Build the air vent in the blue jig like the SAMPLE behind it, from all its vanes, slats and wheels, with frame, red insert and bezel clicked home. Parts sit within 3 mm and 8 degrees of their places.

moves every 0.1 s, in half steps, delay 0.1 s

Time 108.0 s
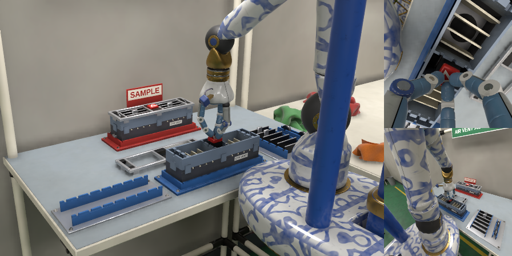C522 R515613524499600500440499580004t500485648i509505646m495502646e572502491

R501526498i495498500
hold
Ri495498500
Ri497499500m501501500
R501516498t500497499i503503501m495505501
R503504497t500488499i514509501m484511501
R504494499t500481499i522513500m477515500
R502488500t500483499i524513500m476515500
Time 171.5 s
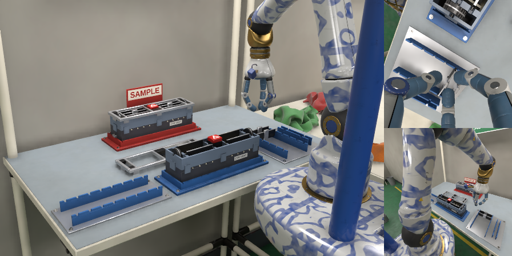C522 R553609569504600492440509579019t500483647i515509647m485509647e571507504

R537538559509500504500
R522550538509500504500
R511560520509502504500e487514524
R506568507507500504500
R500570502505500503500
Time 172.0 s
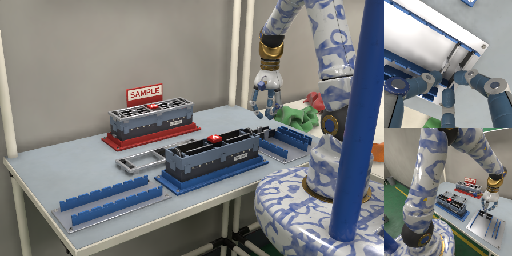C522 R559622578500600499440501580019t500483647i515509647m485509647e569512513

R500558500
R500538498
R500518500
R500506500
hold
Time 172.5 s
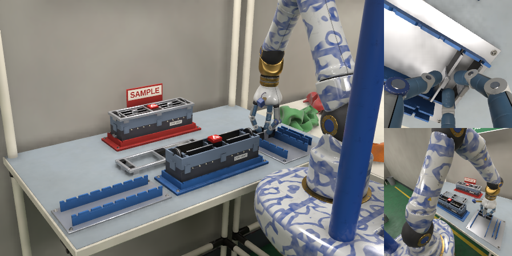C522 R559632578500600500440500580019t500483647i515509647m485509647e567514517

hold
Rt500503500i497498500m503498500
Rt500505500i495497500m505497500
Rt500505500
Rt500505500i495497500m505497500
Rt500502499i497498498m503498498
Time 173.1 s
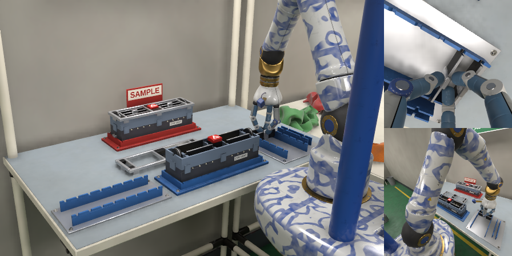C522 R559631578500600500440500580011t500486647i512507648m488507648e567514517

Rt500502498i497498497m503497497
R500496500
R500478500m501498499
R500454500i499498500m500498500
R500428498
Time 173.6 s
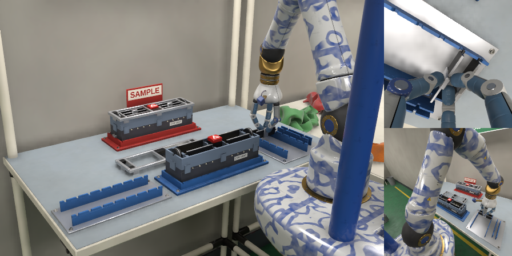C522 R559627578500600500440500580010t500485647i510507646m490507646e568513515

R500412498
R492420492
R483438482
R466454463
R452460446
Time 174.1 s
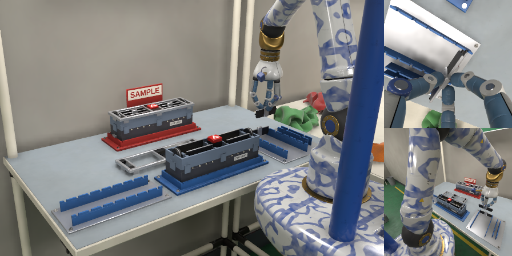C522 R554608572500600500440500580010t500485647i510507647m490506646e572507503

R436466431
R427472421
R424480418
R421484414
R421488414
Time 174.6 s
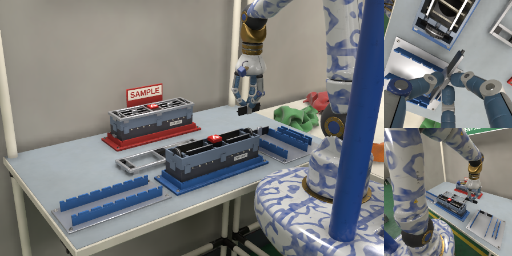C522 R537602554500600501440500580010t500485647i510507647m490506646e575504490

R421488414
R421492414
R419492415
R422494416
R422498416
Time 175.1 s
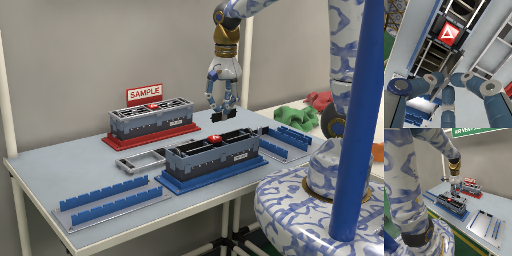C522 R516599531501600501440500580010t500485647i510507647m490506646e575503485

R424504418
R430512425
R447520445
R467530467
R486542485
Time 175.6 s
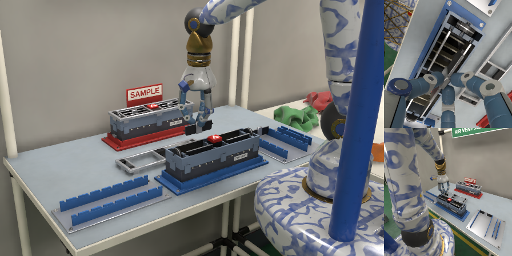C522 R501603514501600501440500580010t500485647i510507647m490506646e568504485

R497546495
R500532500
hold
hold
hold
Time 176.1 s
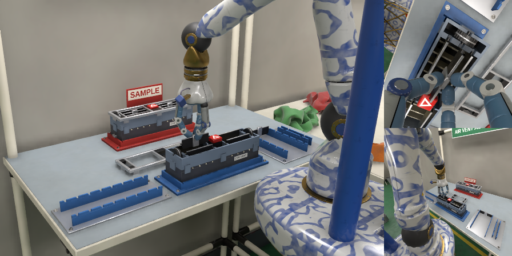C522 R500610514500600500440500580010t500485647i510507647m490506646e565505487

hold
R499512502498496500500
R499524502499494502500
R498526500
R500520500
R502516500
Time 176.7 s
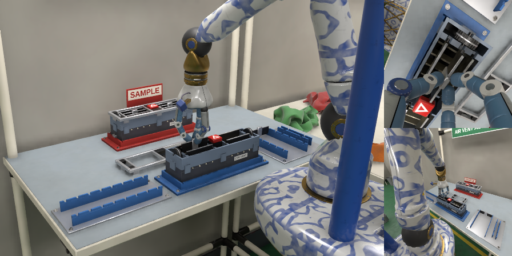C522 R500614514499600499438500578010t500485647i510507647m490506646e563506488

R500514500
hold
R500502500
hold
hold
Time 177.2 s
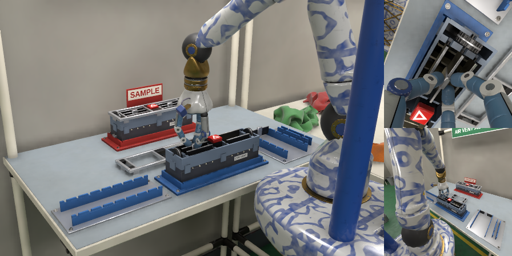C522 R500617514499600499438500578010t500485647i510507647m490506646e562506489

Ri500498499m500499500
Rt500501500i500499500
Rt500499500i501500500m499500500
Rt500498500i501501500m499501500
Rt500498500i502501500m498501500
Rt500498500i503502500m497502500
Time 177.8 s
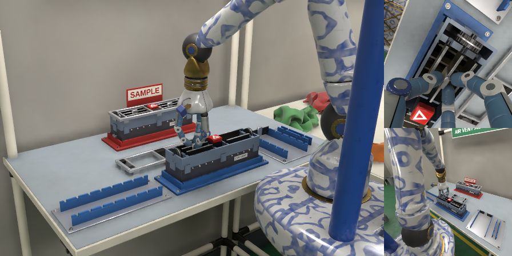C522 R500617514499600499438500578012t500484647i511507647m489507646e562506489

Ri503502500
Rt500500499i503501500m497501500
R500496500t500501500
R500480500
R502466501
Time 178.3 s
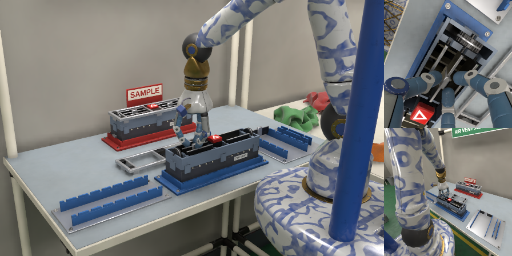C522 R500616514499600499438500578018t500483647i514509647m485508646e563506488

R508462508
R518466522
R534474545
R552480568
R563486579
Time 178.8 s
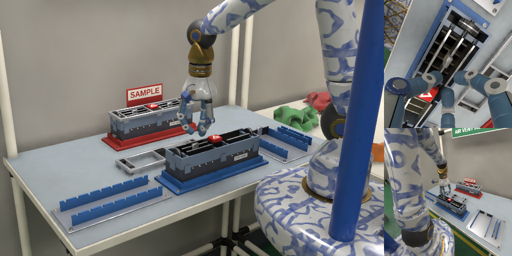C522 R505608521499600499438500578018t500483647i515509647m485508646e569504487

R568492584
R569496586501502498500
R567498587
R567500587
R569500588
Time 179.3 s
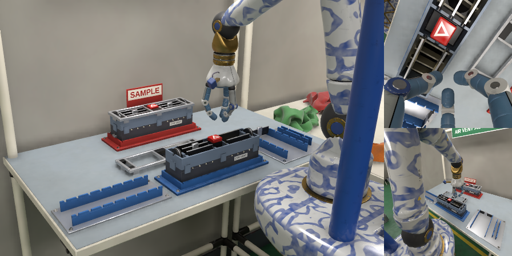C522 R523606543499600499439500579018t500483647i515509647m485509647e572504491

R569502586
R566502585
R567506587501502498500
R567510587
R564516583
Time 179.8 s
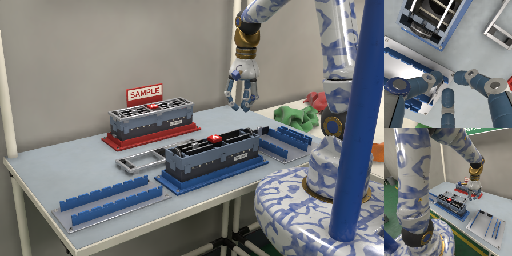C522 R540607566500600499439501579018t500483647i515509647m485509647e571507502

R560522578
R551528564
R539536548
R524544529502502500500
R512554516
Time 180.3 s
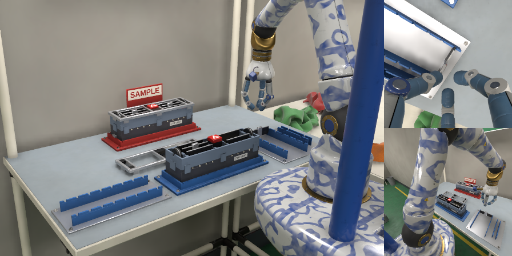C522 R553615583500600499439501580018t500483647i515509647m485509647e569512514

R504564507e480518528
R500568502
R500556500
R500536500
R500518498
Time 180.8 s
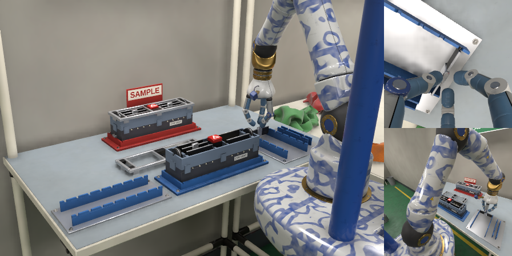C522 R554630584500600499440501580018t500483647i515509647m485509647e565517521

hold
hold
hold
Rt500506500i496497500m504498500
hold
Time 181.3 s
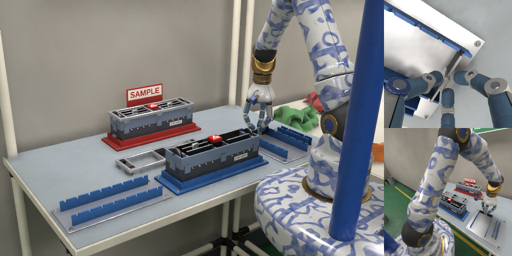C522 R554631584500600500440500580018t500483647i515509647m485508647e565517521

Rt500506500i496497500m504498500
Rt500502499i499499499m501499499
Rt500504498i497498498m503497498
hold
R500490500
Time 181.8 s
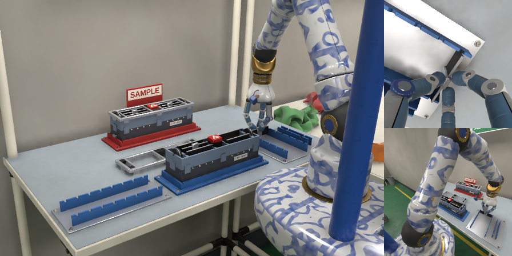C522 R554631584500600500440500580012t500487647i512507647m487508647e565517521

R500470500
R500446500
R500428500
R496424493
R489432482
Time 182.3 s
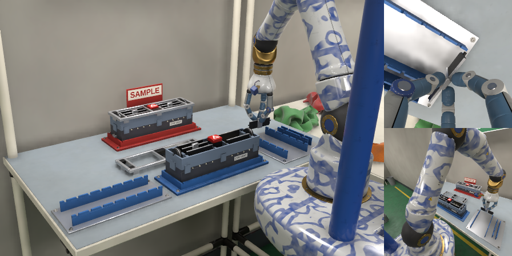C522 R554619584500600500440500580011t500487647i511508646m488507646e568513515

R480444462
R469452442
R459458426
R452464415
R451470409
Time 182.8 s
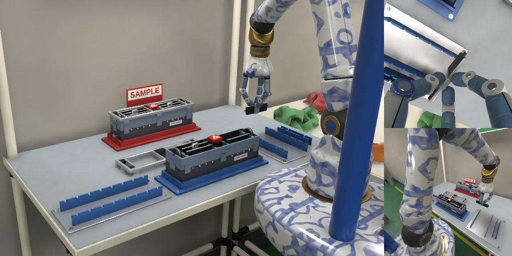C522 R547606570500600500440500580011t500487647i511508646m488507646e572506499

R450474407i499496499m501499499
R448478406
R448482406
R452490413
R456500422
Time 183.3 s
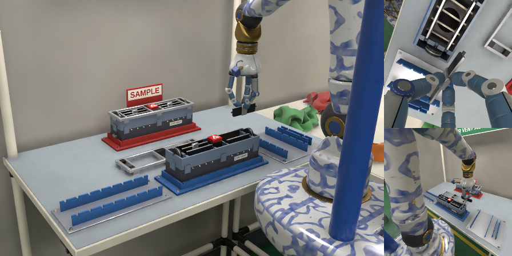C522 R534600546500600501440500580011t500487647i512507646m488508646e579502485

R467514440
R478526462
R490538484
R497548495
R500542498
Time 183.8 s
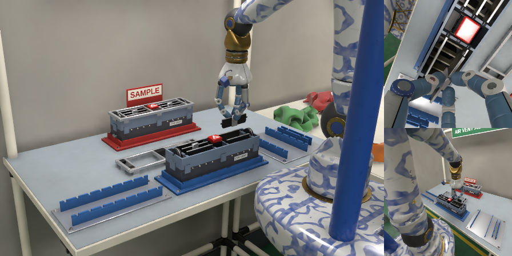C522 R527606535500600500440500580011t500487647i512507646m488508646e577502485

R500520500
hold
hold
R502512500499496502500
R501524498499494502500
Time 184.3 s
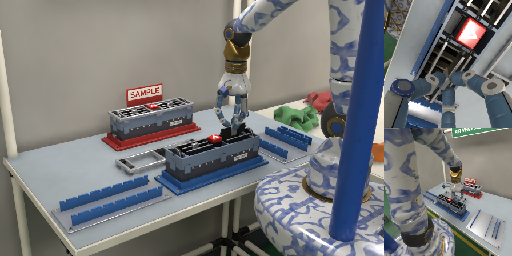C522 R528611534500600499439500579011t500487647i512507646m488508646e576503486

R501524498
R500518500498496500500
R500514500
R500512500499498502500
R500508500
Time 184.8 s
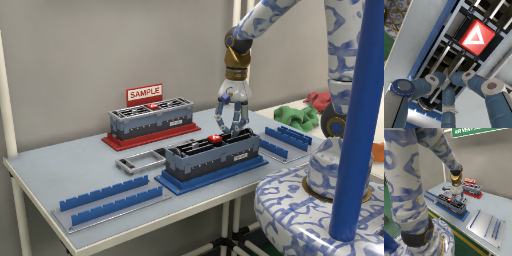C522 R528616534499600498437501578011t500487647i512507646m488508646e574503489

hold
hold
hold
hold
Rt500503498i499498499m500498500
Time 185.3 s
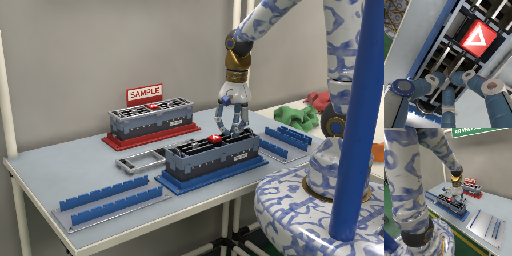C522 R528617534498600498437500577011t500487647i512507646m488508646e574503489

Rt500501500i500499500m500499500
Rt500499500i501500500m499500500
Rt500499500i501501500m499501500
Rt500498500i502501500m498501500
Rt500498500i503501500m497502500
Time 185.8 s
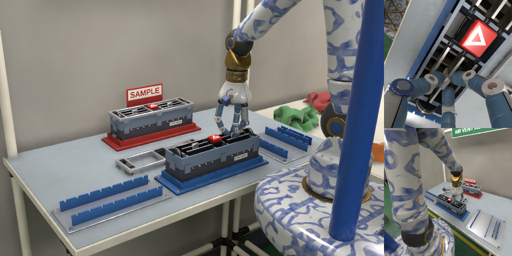C522 R528617534498600498437500577013t500485648i513507647m487508646e574503489

Rt500498500
Rt500497499i501501500m499501500
R500496500t500498499m500499500
R500484500t500499499m500499500
R500472500
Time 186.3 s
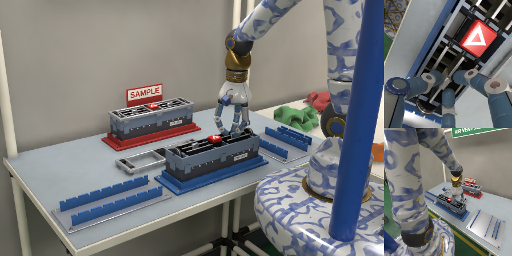C522 R528616534498600498437500577019t500482647i515509647m485509646e574503488

R494466499t500501500
R484468502
R472474505
R468484506
R477492506
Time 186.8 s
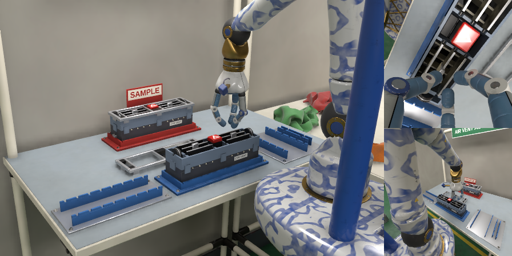C522 R523608535498600498437500577018t500483647i515509647m485509646e574503487

hold
hold
hold
hold
hold
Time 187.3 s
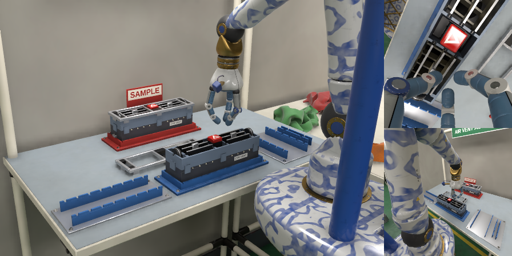C522 R521608535498600498437500577018t500483647i515509647m485509646e574503488

hold
hold
hold
hold
hold
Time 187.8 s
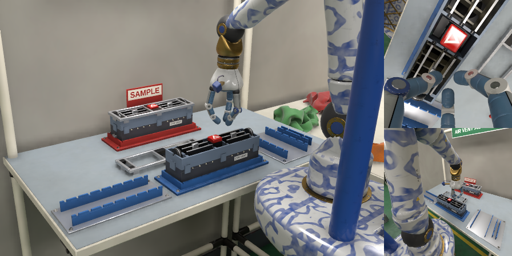C522 R521608535498600498437500577018t500483647i515509647m485509646e574503488

hold
R473498507t500496500i504502500m496502500
R442496514t500490500i508505500m492505500
R411496522501500498500t500485500i513507500m487507500
R395496526502502500500t500483500i515509500m485509500
R387498528t500482500i517509500m483510500
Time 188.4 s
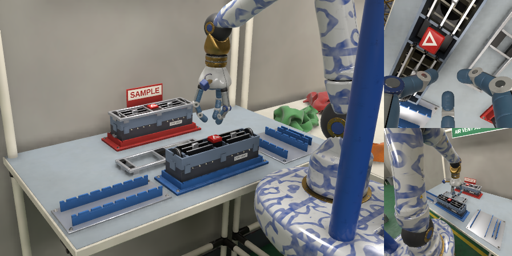C522 R505607539499600498437501578044t500469647i526515647m474515646e563507495

R387498528t500482500i517510500m483510500
R393506526502500500500t500482500i517510500m483510500
R403516524t500482500i517510500m483510500
R422532519502502501500t500482500i517510500m483510500
R444544516t500482500i517510500m484509500
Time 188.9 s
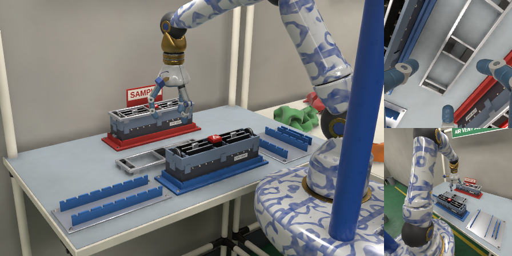C522 R481609545500600499437501578095t500444647i548528647m452528647e543518504

R466560511t500484500i516509500m484509500
R483574504t500486500i512507500m488507500
R494574501i507504499
R500564500502500500500
R502538501
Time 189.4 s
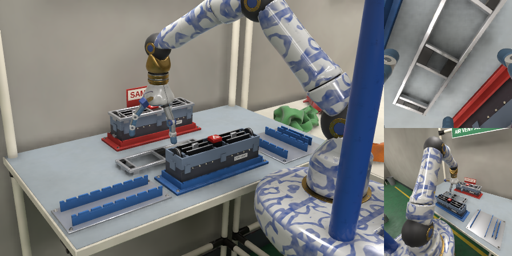C522 R474626546500600499438500579140t500422647i567539647m432539647e535526509

R500514500
hold
hold
R507512504
R512524507500502500500
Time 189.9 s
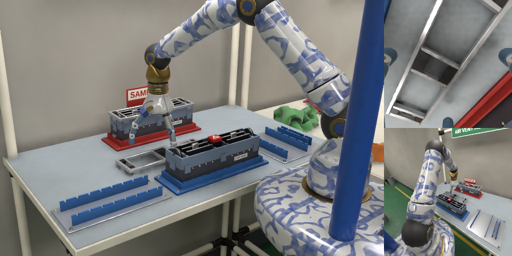C522 R474630547500600500438500578141t500421647i568539646m432539647e535527509

R510532506
R505532503
R502528500
R500522500
R500512500
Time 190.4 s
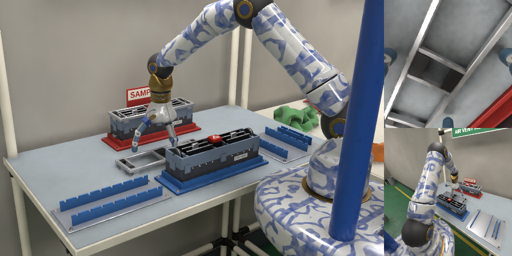C522 R476638548500600500439500579141t500421647i568539646m432539647e533529511

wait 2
R500500500
Rt500503499i497498500m502499500
Rt500508499i492496500m507496500
Rt500512500i489494500m510494500
Rt500510500i490494500m510494500
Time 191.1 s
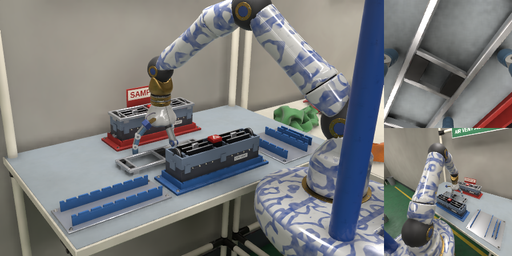C522 R476639548500600500439500579130t500427646i563536647m437537647e533530511

Rt500507500i490494500m509495500
Rt500497500i489494500m510495500
Rt500491500i496497500m510494500
Rt500492500i502501500m510494500
Rt500505500i496497500m502498500
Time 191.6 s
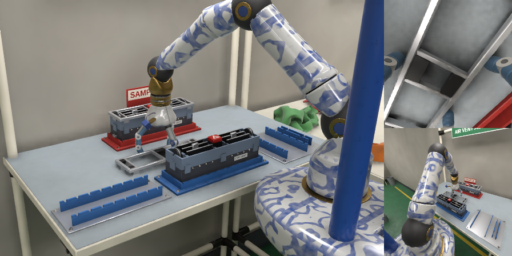C522 R476639548500600500439500579109t500427647i550529646m451529647e533530511

Rt500514501i490494500m505497500
Rt500515501i487492500m505496500
Rt500512500i489493499m509494499
R500496500
R500478500
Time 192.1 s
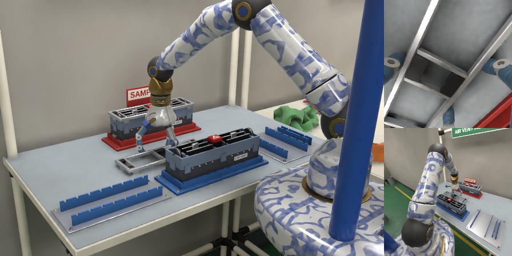C522 R476639548500600500439500579100t500433646i545529646m455528647e533530511

R500456500i493492500m506494500
R502432500
R505416497
R518412489t500511501i494491500m505493500
R534418481
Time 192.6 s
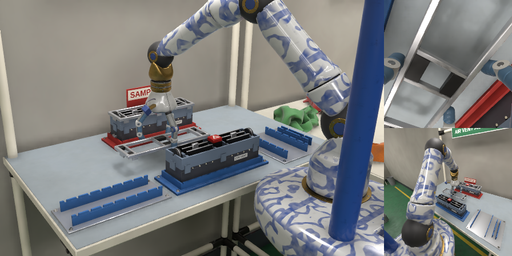C522 R477624547500600500439500579099t500433646i545529646m456528647e539522507

R554426470
R569430462
R580436456498502499500
R585442452
R585450450500502498500
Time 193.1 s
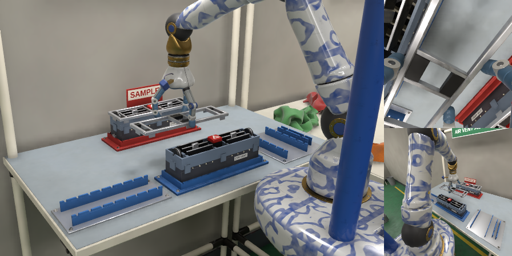C522 R493605538500600500439500579099t500433646i545529647m456527647e558508495

R583458453
R569478460i495491500m504493500
R552500471
R533526482
R516546490
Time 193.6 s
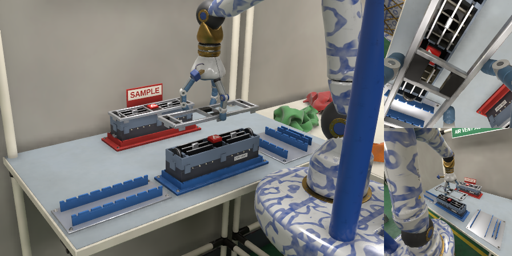C522 R510599528500600501440499580099t500432646i545528647m456527647e573503486

R505558497
R502556500
R500534500
R500512500
hold
